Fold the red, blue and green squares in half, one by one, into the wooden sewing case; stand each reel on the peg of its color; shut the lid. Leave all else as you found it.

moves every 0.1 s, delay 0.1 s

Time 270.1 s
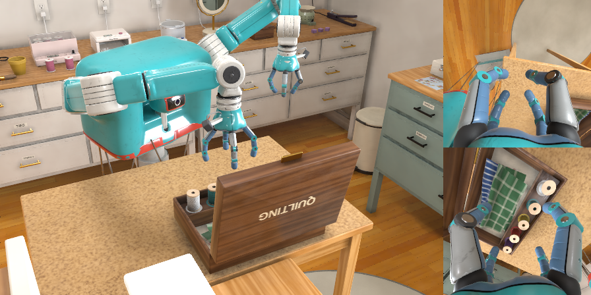C530 R505650493502599487480513597105t500441623i560500623m500559623r441500623e434605489 L552651603500600500599500486042t500527623i528500624m500472623r472500624e554593675

R495485491495482500500
R496485490495482500500
R496486490495482501500
R495486490495482501500
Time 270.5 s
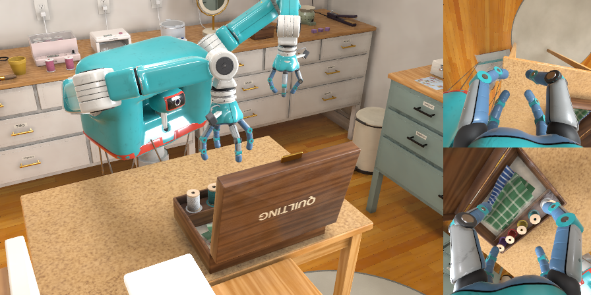C530 R504644488506598481454520587105t500441623i560500623m500559623r441500623e430603488 L552651603500600500599500486042t500527623i528500624m500472623r472500624e554593675

R495485490495482500500
R496485490495482500500
R496485490495482500500
R496485491495482500500
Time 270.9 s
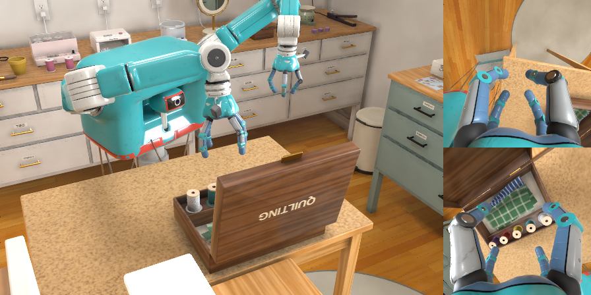C530 R502638484511597477433525570105t500441623i560500623m500559623r441500623e427601487 L552651603500600500599500486042t500527623i528500624m500472623r472500624e554593675

R495485490495482500500
R495485490495482500500
R496485488494483500500
R501484482492484499500
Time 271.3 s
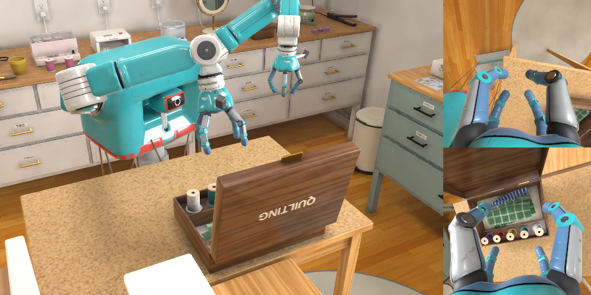C530 R501632479518595474417529547105t500441623i560500623m500559623r441500623e422600486 L552651603500600500599500486042t500527623i528500624m500472623r472500624e554593675

R507482475490485496500
R515482467488489493500
R521482461487494490500
R525484458487497488500
